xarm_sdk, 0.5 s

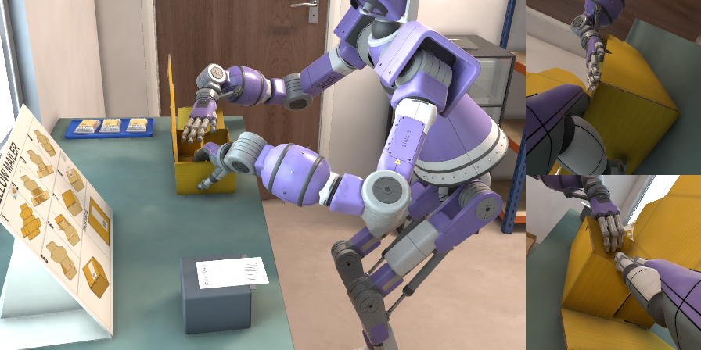R 541 -114 836, 2 35 -94, 34 88 34, 28, tips 51 106 74, 26 143 97, 4 153 102, -18 144 98. L 565 130 854, 54 -25 -80, 1 96 -30, 27, tips 15 -32 123, 20 -75 124, 4 -73 125, -12 -72 121. Base. Camera 613 1393 1480, -14 -89 -44, -99 14 2
right.set_servo_cartesian([540.9, -114.1, 835.6, 160.0, -5.6, 161.0])
right.set_gripper_position(245)
right.move_thumb(51.0, 105.5, 74.0)
right.move_index(26.4, 143.4, 97.0)
right.move_middle(4.4, 153.1, 102.1)
right.move_ring(-17.7, 144.0, 98.0)
left.set_servo_cartesian([564.8, 130.3, 854.4, -159.8, 31.1, -169.9])
left.set_gripper_position(239)
left.move_thumb(14.6, -32.0, 123.3)
left.move_index(20.1, -75.0, 124.5)
left.move_middle(4.3, -73.0, 125.2)
left.move_ring(-12.0, -71.8, 121.5)
base.move(0.0, 0.0, 0.0)

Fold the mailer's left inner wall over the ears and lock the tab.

right.set_servo_cartesian([540.5, -115.5, 820.9, 162.2, -6.6, 160.6])
right.set_gripper_position(265)
right.move_thumb(49.6, 103.3, 77.9)
right.move_index(26.6, 142.7, 97.4)
right.move_middle(4.3, 153.2, 102.0)
right.move_ring(-19.7, 140.0, 102.9)
left.set_servo_cartesian([566.4, 130.2, 853.6, -159.8, 31.0, -169.8])
left.set_gripper_position(185)
left.move_thumb(14.6, -33.3, 123.5)
left.move_index(20.9, -70.0, 125.3)
left.move_middle(4.3, -70.3, 125.1)
left.move_ring(-11.9, -69.6, 120.9)
base.move(0.0, 0.1, 0.0)
